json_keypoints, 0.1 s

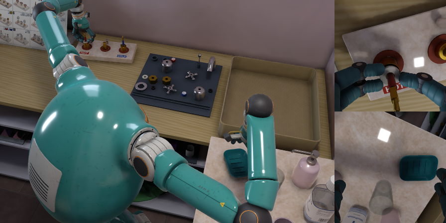R 303 -382 254, 0 1 -100, 50 87 0, 126, tips 0 -75 146, 12 74 147, -12 74 147. L 373 706 66, 5 -9 -100, 41 -91 10, 18, tips 0 20 129, 12 -15 130, -12 -16 130. Base. Camera -335 -725 1187, 46 51 -73, 75 -66 1
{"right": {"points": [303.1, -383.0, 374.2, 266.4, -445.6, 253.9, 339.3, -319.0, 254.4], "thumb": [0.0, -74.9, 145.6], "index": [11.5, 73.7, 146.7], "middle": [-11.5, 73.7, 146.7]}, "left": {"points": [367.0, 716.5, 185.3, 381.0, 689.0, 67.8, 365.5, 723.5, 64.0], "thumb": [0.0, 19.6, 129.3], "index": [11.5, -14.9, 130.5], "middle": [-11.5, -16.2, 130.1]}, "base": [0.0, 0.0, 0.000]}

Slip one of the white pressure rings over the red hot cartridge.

{"right": {"points": [303.0, -383.1, 374.3, 266.3, -445.7, 254.0, 339.2, -319.1, 254.6], "index": [11.5, 73.6, 146.8], "middle": [-11.5, 73.6, 146.8]}, "left": {"points": [366.9, 716.4, 185.2, 377.8, 695.6, 67.0, 368.2, 716.7, 64.7], "thumb": [0.0, 16.6, 128.5], "index": [11.5, -12.9, 129.5], "middle": [-11.5, -14.2, 130.2]}, "base": [0.0, -0.1, 0.000]}
